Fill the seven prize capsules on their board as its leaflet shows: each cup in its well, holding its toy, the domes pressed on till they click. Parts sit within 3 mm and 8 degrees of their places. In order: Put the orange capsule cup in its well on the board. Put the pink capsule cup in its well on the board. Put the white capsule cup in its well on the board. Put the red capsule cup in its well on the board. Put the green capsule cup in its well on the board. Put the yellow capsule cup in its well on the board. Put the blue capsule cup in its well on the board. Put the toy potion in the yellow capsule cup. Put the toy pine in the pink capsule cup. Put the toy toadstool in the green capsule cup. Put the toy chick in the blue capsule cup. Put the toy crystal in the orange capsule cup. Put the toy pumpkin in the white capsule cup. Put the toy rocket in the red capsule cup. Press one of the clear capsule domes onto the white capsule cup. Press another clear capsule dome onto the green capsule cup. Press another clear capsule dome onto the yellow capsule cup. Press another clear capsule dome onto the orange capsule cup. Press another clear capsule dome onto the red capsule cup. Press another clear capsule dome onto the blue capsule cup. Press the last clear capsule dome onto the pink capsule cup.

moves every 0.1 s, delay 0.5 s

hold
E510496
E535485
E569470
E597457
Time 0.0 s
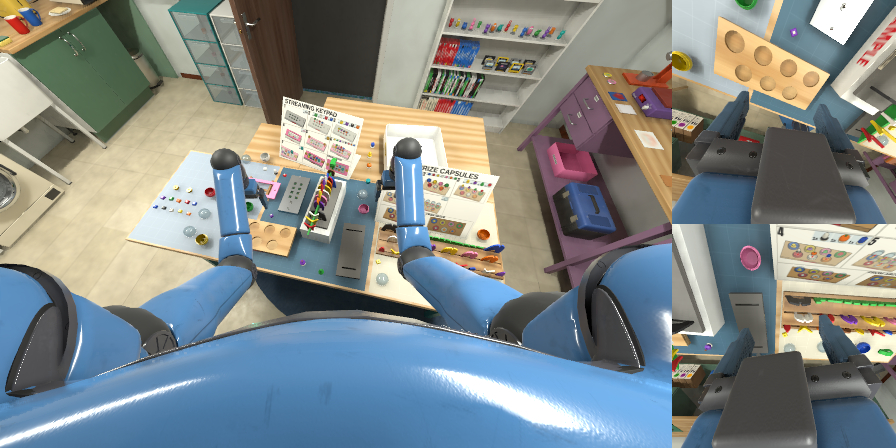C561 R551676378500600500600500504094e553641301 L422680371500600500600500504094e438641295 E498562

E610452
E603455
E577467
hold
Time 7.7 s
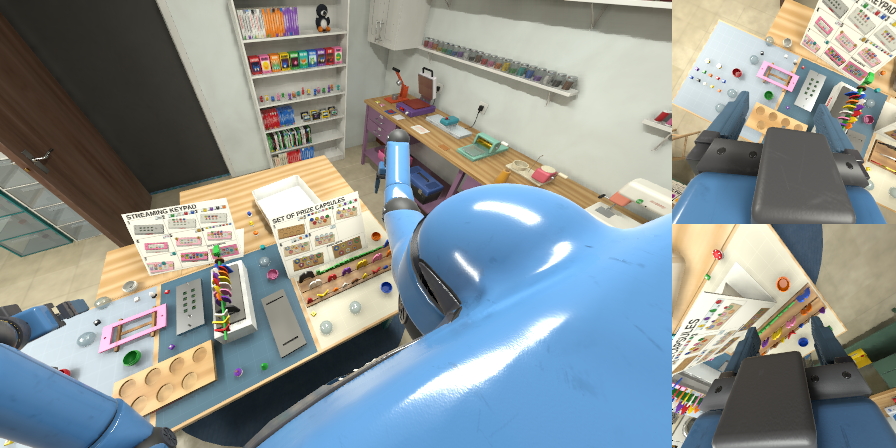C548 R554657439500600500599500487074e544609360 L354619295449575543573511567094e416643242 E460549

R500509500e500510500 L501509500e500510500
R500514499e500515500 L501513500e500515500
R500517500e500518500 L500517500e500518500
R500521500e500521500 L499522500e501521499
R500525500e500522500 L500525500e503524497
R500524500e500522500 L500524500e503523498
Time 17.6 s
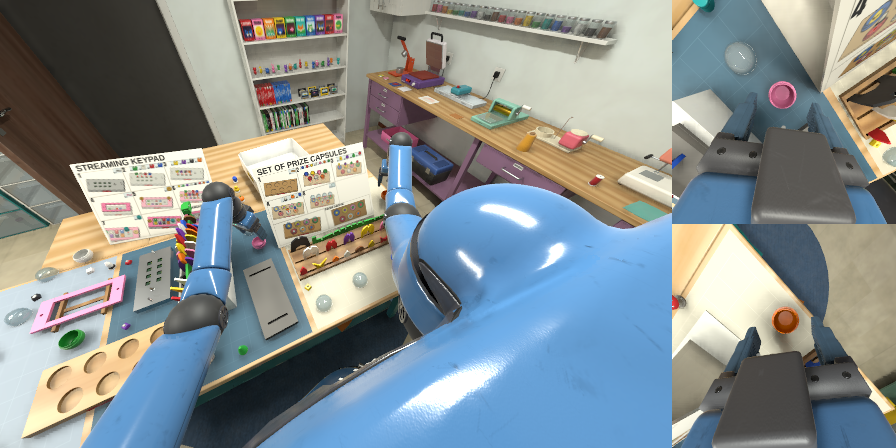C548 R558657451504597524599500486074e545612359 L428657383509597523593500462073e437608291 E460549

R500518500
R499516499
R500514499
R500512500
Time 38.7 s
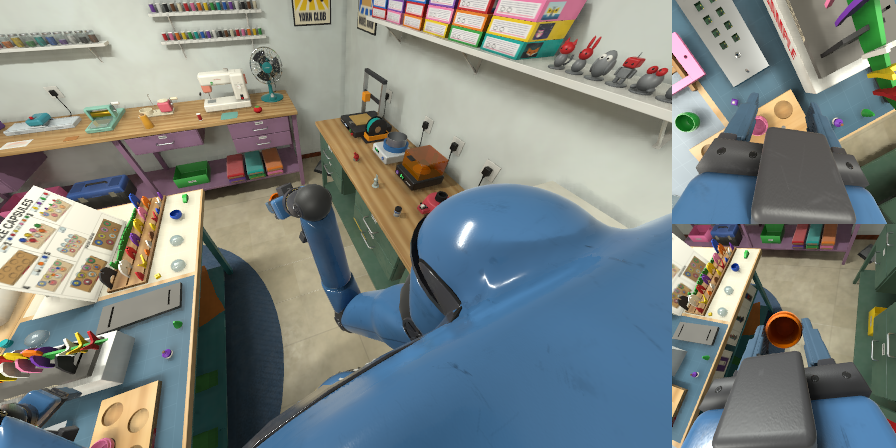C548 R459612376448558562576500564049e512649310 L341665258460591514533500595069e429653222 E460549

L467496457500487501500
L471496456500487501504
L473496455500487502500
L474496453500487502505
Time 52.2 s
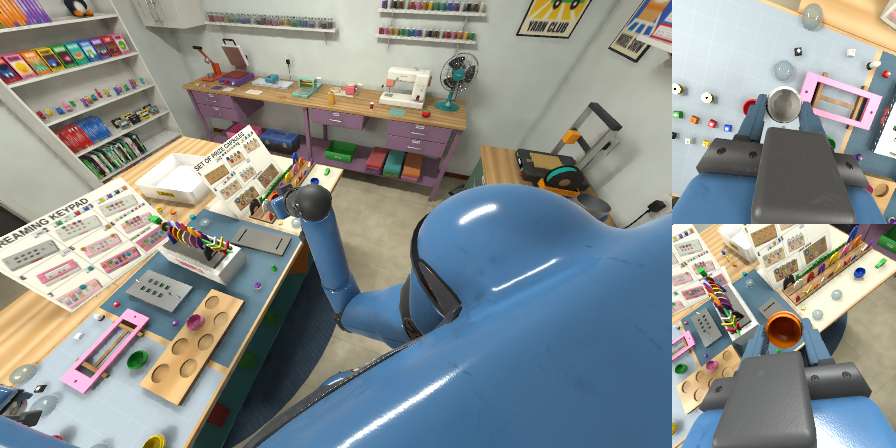C548 R459612376448558562577500564049e512649310 L319665262454588510523501597048e414646228 E460549

L548509522501513499500
L548509523501513500500
L548509523500514500500
L548509522500515500500
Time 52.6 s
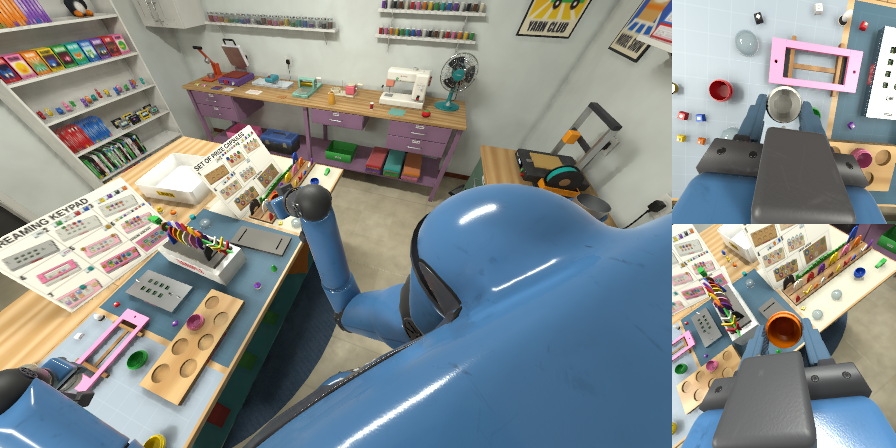C548 R459612376448558562577500564049e512649310 L336668275456588518538500592048e426651227 E460549

L548509522500515500500
L548509522500515499500
L546508521501515499500
L543508519501515500500
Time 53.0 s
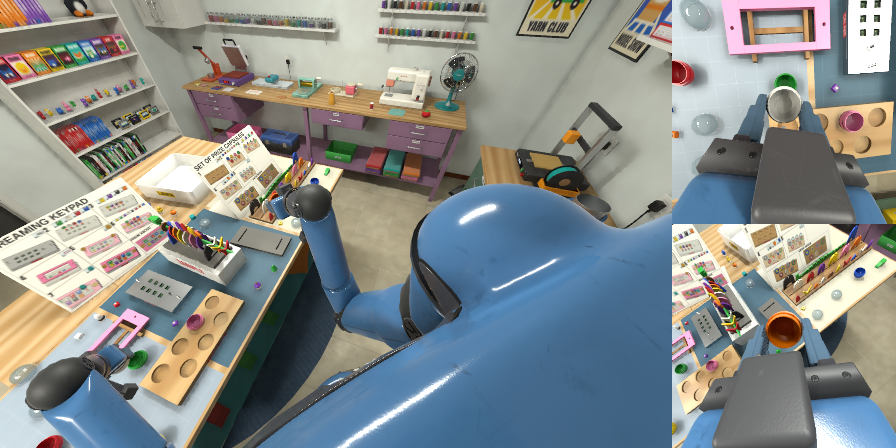C548 R459612376448558562577500564049e512649310 L359673286461588527557500582048e438654223 E460549

L535506515500512500500
L525504511500509499500
L513502506
L504501502
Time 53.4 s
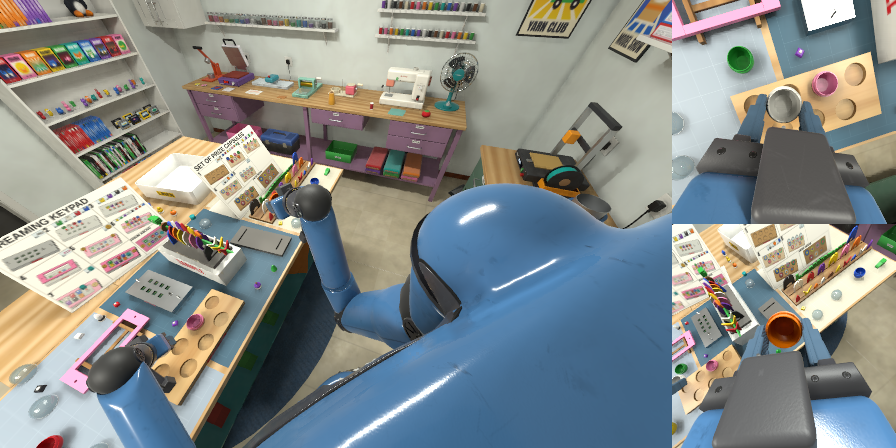C548 R459612376448558562577500564049e512649310 L381677296468588535574501567048e447656218 E460549

hold
hold
hold
hold
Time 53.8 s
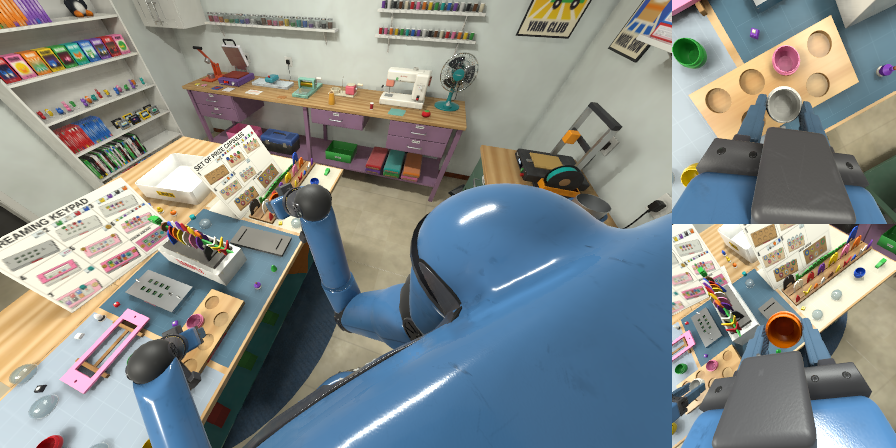C548 R459612376448558562577500564049e512649310 L396680303475588540585500552048e450656215 E460549

L500508500500501500500
L500517500
L500521500
L500521500501500501500
L500519499
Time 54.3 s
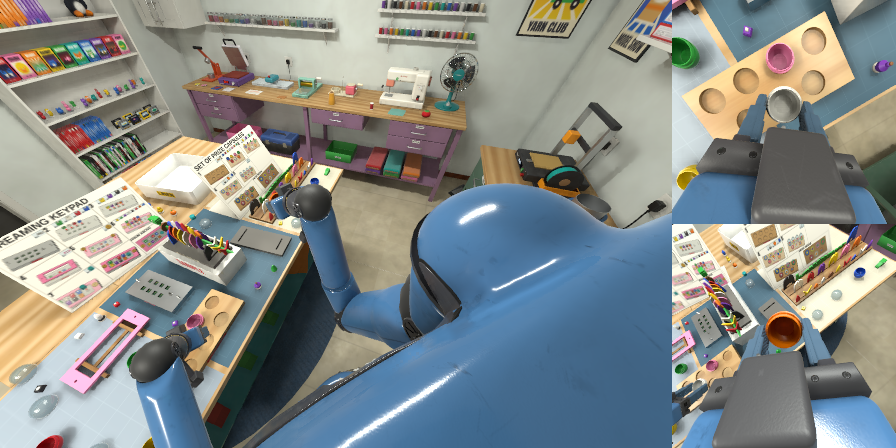C548 R459612376448558562576500564049e512649310 L397680303476588541586500552048e450656215 E460549

L500515499
L500510500
L500507500500500500515
L500504500
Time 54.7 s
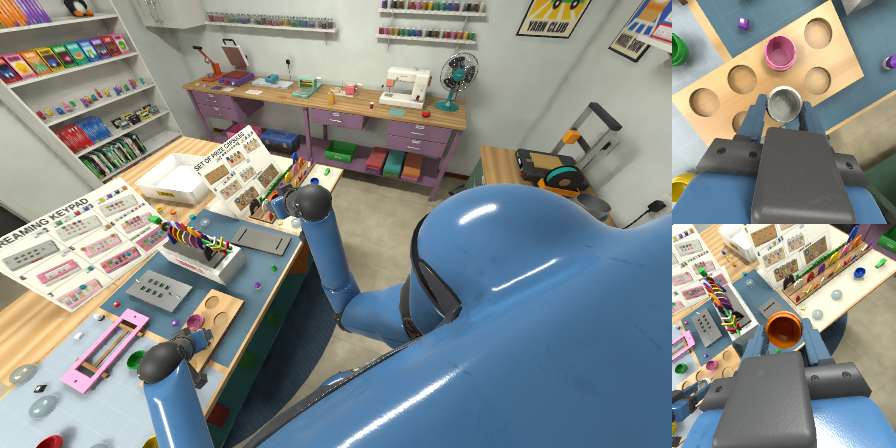C548 R459612376448558562576500564049e512649310 L397687304476588541586500551048e451656213 E460549

hold
hold
L500498500
L500491500
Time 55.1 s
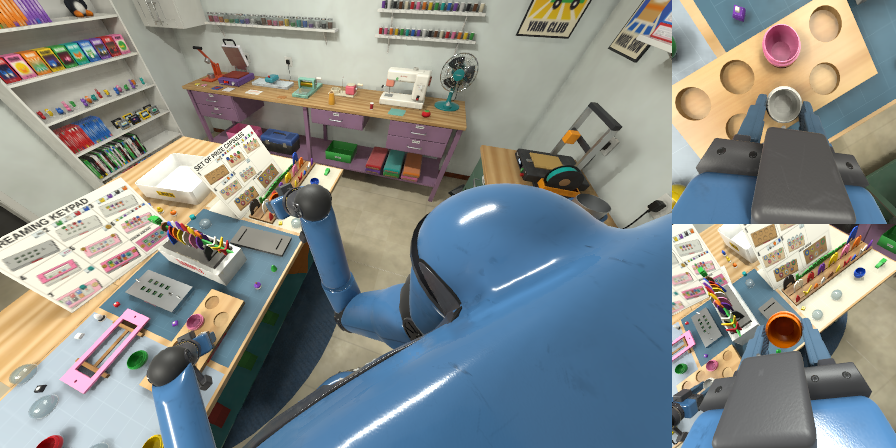C548 R459612376448558562576500564049e512649310 L397693303475588542586500551048e452656212 E460549

L500483500
L500476500
L500473500
L501476499
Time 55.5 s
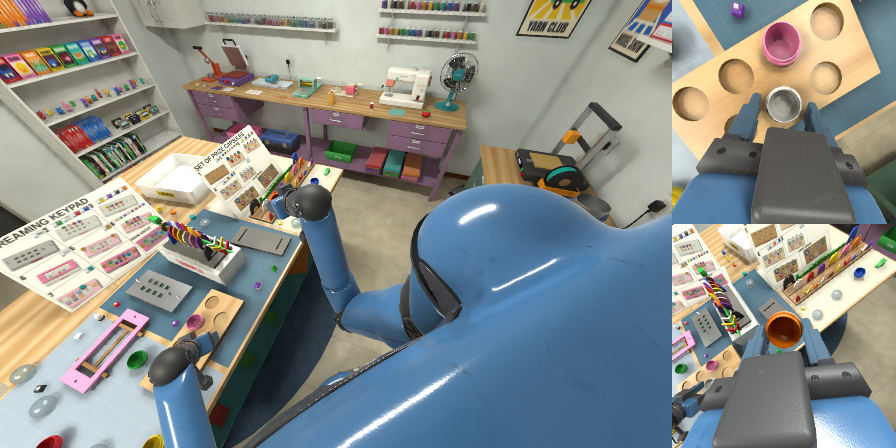C548 R459612376448558562576500564049e512649310 L397694303475588541586500551063e452656211 E460549

L500481500
L500489500
hold
L500500500
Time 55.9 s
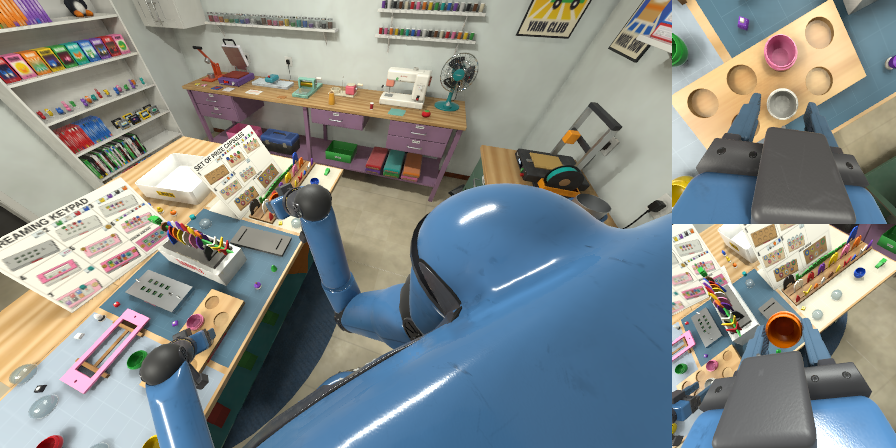C548 R459612376448558562576500564049e512649310 L397686303475587542586500551063e451656213 E460549

hold
R499501499 L498499499
R493508493498498498500 L490500492499497499500
R486517486496495497500 L480500484497493498503
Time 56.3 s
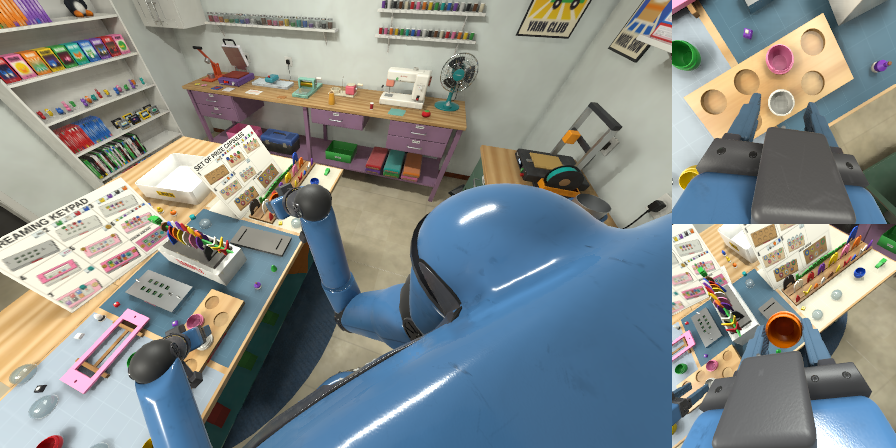C548 R459612376448558562576500564049e512649310 L397679303475588541586500551063e450656215 E460549

R478525479495493495500 L471500477495490497500
R474530475494492494500 L464500472495487496504
R472533473493491493500 L460500469495486495500
R471535472492491493500 L459500467494486495505
R471536471493491492500 L459499467494486495500
R472535471493490492500 L459500468494486495500
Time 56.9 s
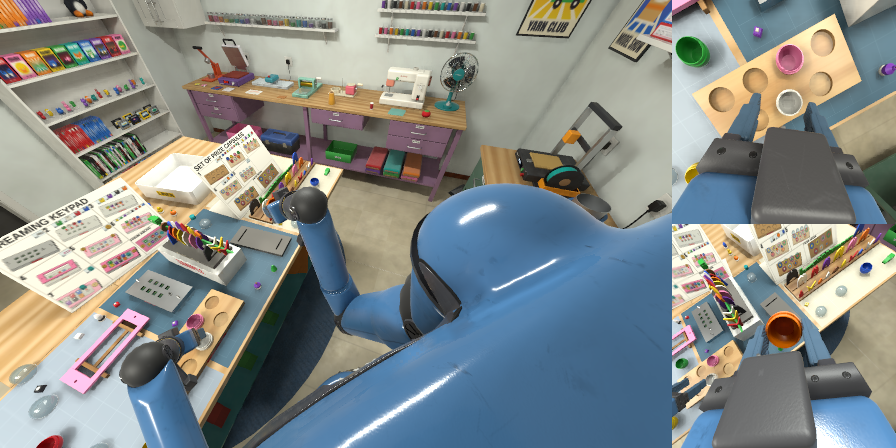C548 R455616373447561559574500567049e512649308 L392679300475589538583500555063e449656215 E460549

R472534472494490492500 L459500468495486495500
R472534472494491492500 L460499467495487494503
R472534472494492492500 L460499467495487494500
R472534472494492491500 L460499468496488494500
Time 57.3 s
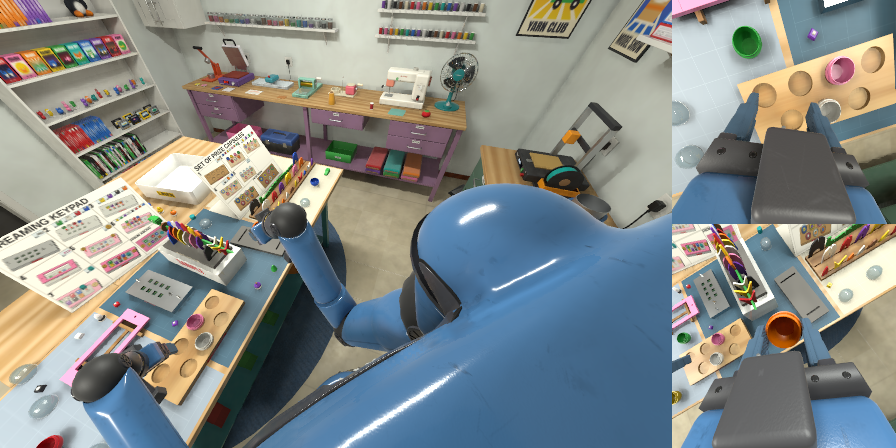C548 R443631362447572545565500576049e511651302 L376679287475593526571499571069e444655220 E460549

R472534472495491491500 L460500469496488494500
R472534472495491491500 L460500469496489494500
R473534472496492491500 L460500469497490494500
R474533472496493491500 L461501469497490494500
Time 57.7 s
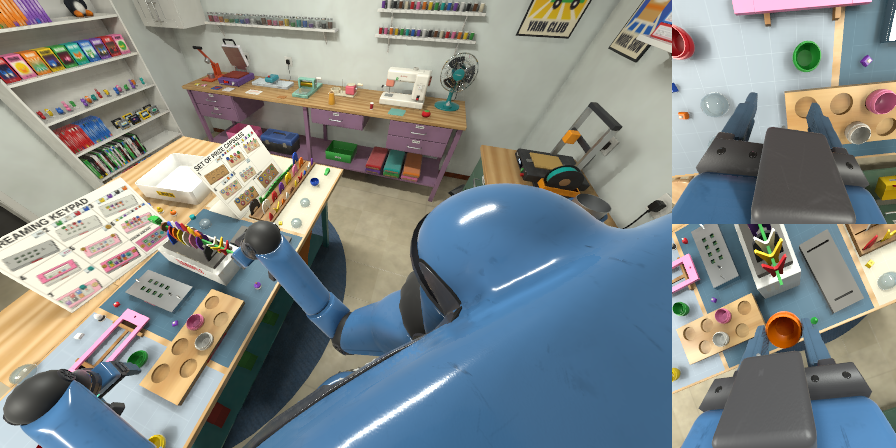C548 R431646349452582531554500584049e509651298 L358679272479597514555499584072e432653224 E460549

R475531474496493492500 L463506470497491493500
R477528477497493492500 L466510473498492494500
R481523481498495493500 L477514482499494496500
R486517485498497495500 L489515491499497497500
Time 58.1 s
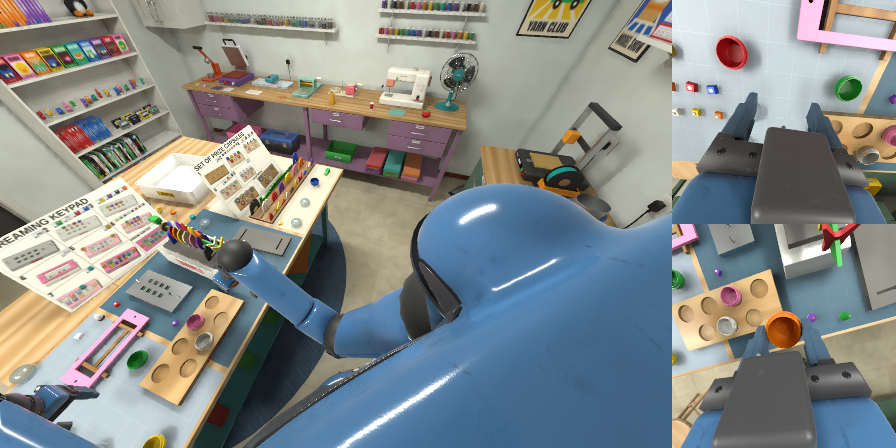C548 R418662337461590518542500591049e503649296 L340679258487599506539500592072e417648226 E460549

R494509492499498498500 L497509497
L500502500
hold
hold
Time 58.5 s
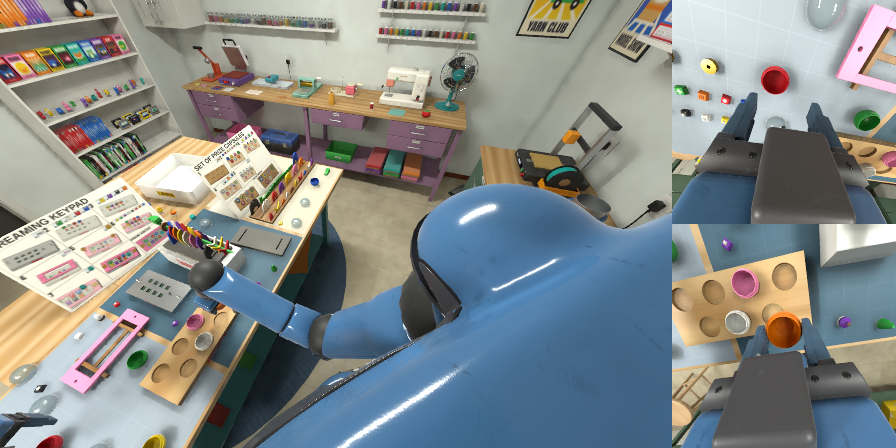C548 R407676326472596510533500595049e495646295 L324682245497600501526500597072e401640225 E460549

R500508500
R500516500
R501521500
R501521500
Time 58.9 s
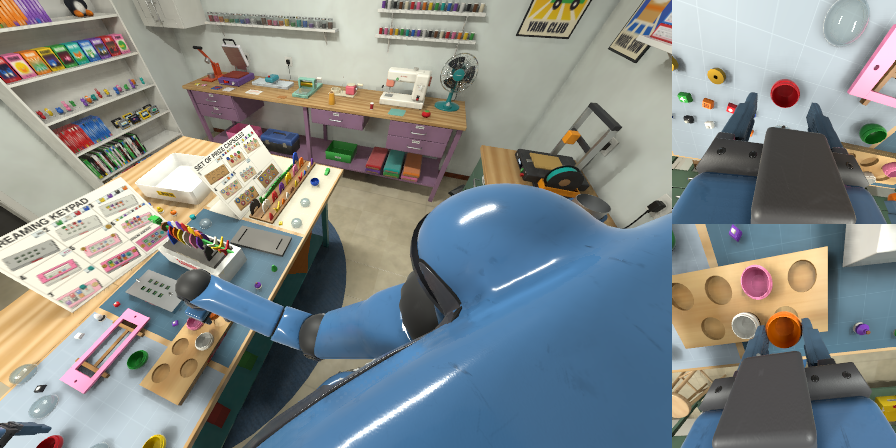C548 R404681321477597508529500596049e491644294 L321687242500600500523500597072e398637224 E460549

R501518500
R501514500
R500510500
R500508500499500500514
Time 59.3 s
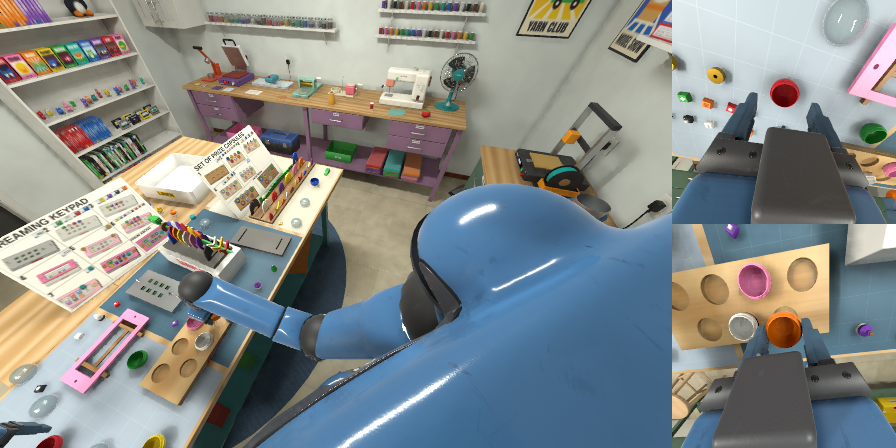C548 R403683321476597508529500596049e492645294 L321686243500600500523500597072e398638224 E460549

hold
hold
hold
hold
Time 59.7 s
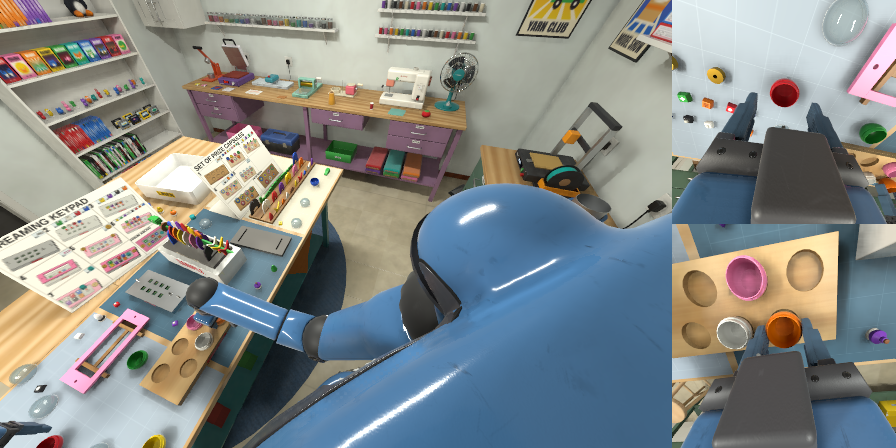C548 R404693321476597508529500596049e493646294 L321686243500600500523500597072e398638224 E460549

R500500500
R500499500
R500491500
R500482500
